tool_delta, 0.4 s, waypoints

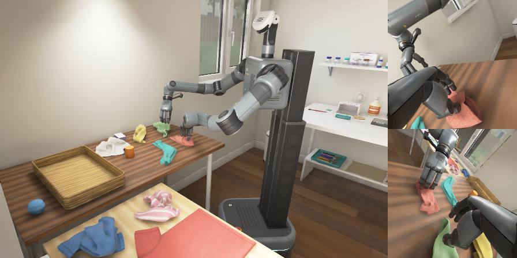R -166 538 1559, 0 100 -1, -16 -1 -99, 40, tips 17 18 124, 26 76 124, 6 75 125, -15 75 121. L -29 593 1406, -5 98 21, 23 22 -95, 29, tips 17 -24 124, 26 -70 125, 6 -70 125, -15 -70 121. Base. Camera 1378, 1 36 93, 100 -2 0

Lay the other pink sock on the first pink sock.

R500500500t500500500i500500500m500500500r500500500 L498543484507510538501t500500499i500500500m500501500r500501500 B500500500
